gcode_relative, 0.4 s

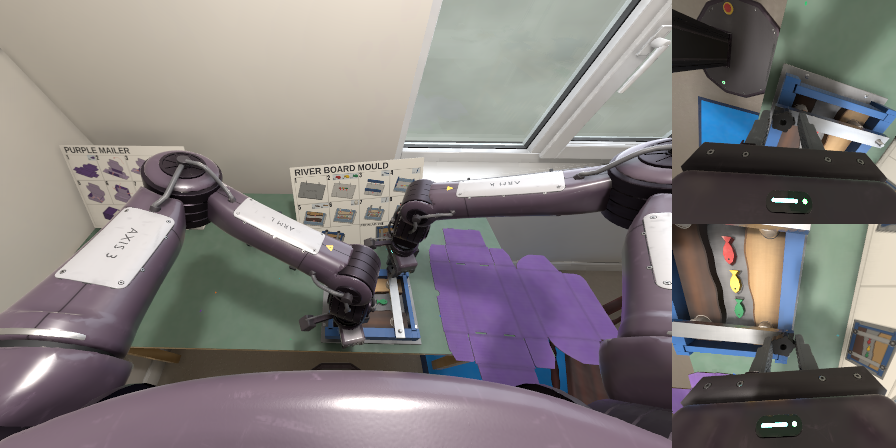R 437 -170 82, 0 0 -100, 99 17 0, 31. L 270 -27 83, 0 0 -100, 98 19 0, 40. Base. Head 0 52. Camera 131 -2 695, 61 0 -79, 0 -100 0

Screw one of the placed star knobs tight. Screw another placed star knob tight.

T1 G91 G1 X0.0 Y0.0 Z0.0 A0.0 B0.0 C0.0 S17.8
T2 G91 G1 X-0.1 Y0.3 Z0.3 A0.0 B0.0 C0.0 S17.6
